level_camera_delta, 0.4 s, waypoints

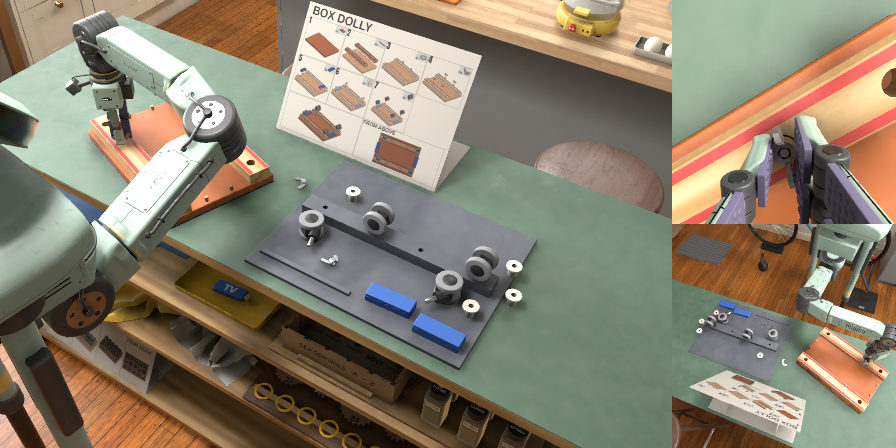R -451 944 1249, -1 100 0, -11 0 99, 14. Base. Camera 1894, 2 69 72, 100 -2 0

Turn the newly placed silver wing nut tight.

R501500499500610499487 B500500500
